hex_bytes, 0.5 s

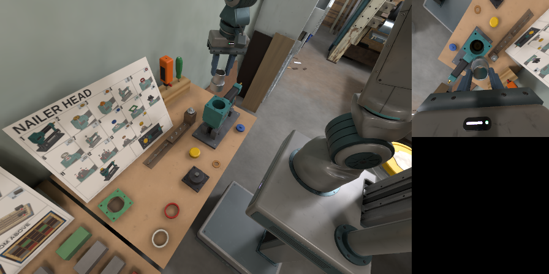R 106 354 543, 0 100 0, -97 0 -23, 38. Base. Camera 650, 13 79 59, 99 -16 0

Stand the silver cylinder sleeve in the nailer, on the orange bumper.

9AC7A899C800800800B4D800800800
